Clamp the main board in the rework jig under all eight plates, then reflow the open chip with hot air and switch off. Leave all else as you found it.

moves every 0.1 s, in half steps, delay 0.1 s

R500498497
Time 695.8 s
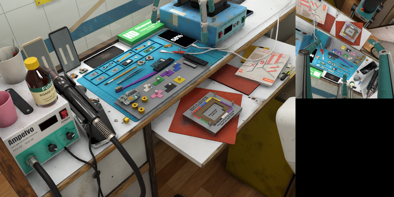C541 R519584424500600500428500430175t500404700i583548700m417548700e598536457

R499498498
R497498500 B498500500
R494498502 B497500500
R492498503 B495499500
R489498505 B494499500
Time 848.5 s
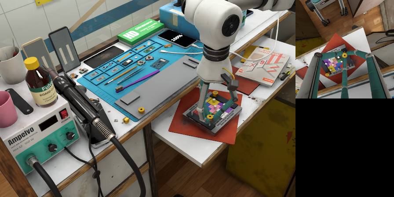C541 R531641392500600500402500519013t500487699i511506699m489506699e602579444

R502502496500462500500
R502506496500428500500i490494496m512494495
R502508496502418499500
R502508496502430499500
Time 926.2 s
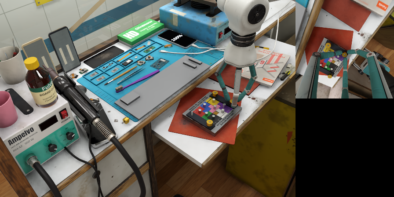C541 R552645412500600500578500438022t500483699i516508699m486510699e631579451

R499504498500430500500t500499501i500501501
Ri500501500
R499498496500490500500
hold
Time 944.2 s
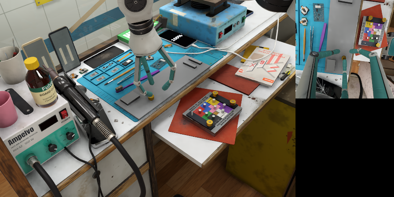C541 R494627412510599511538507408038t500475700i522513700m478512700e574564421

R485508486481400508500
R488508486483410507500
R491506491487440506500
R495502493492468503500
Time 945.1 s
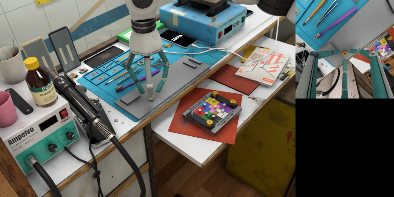C541 R490629408500600500589500454038t500475700i522513700m478512700e577569426

R500520497
R502522499t500503499i496498499m504498499
R502514499t500501500i499499500
hold
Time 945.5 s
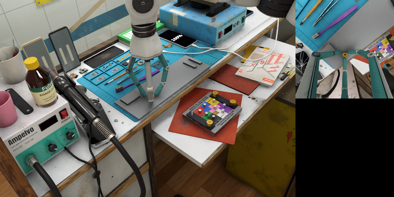C541 R490632408500600500589500454027t500480699i517510699m483510699e577570427

hold
R500500497m500500501
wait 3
Rt500506500i495497500m505497500
hold
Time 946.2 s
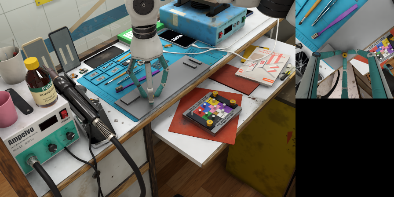C541 R490632408500600500589500454026t500481700i517509700m484509700e577571427

Rt500506500i495497500m505497500
Rt500506500i495497500m505497500
Rt500502499i498499499m502499499
Rt500505498i492496497m507496497
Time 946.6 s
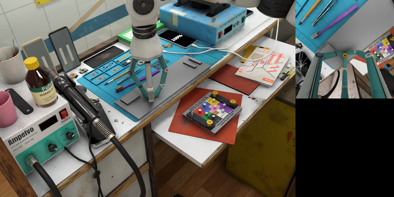C541 R490632408500600500589500454014t500487700i512507701m488507701e577571427

Rt500509496i487493494m513493494
Rt500510496i487492494m513492494
Rm513493495
hold
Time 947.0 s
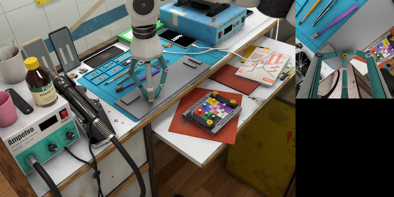C541 R490632408500600500589500454012t500488699i511507699m489506699e577571427

R506486498500496500500
R517464496500492500500i487493495
R527454493500472500500
R536460492502440499500
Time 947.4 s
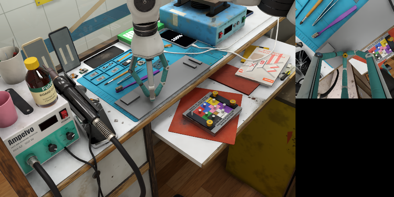C541 R491630408500600500590500457012t500488699i511507699m489506699e578570427

R539478489502408499500
R545490490502382499500
R547494491500368500500
R550494491499360498500
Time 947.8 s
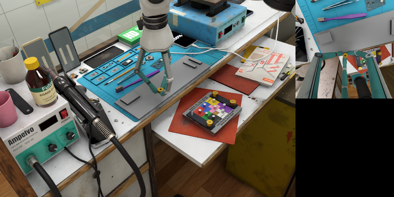C541 R498626407500600501600500508012t500489699i511507699m489506699e582568430

R550498491499358498500
R551498488499358498500e533512526
R551502488499358498500
R549506490500358500500
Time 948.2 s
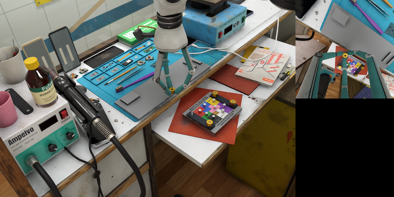C541 R506626406500600500563500578012t500489699i511507699m489506699e588570435

R547514491500358500500t500508498i488491495m514494495
R543524491500358500500
R537530493500358497500
R530536494500358497500
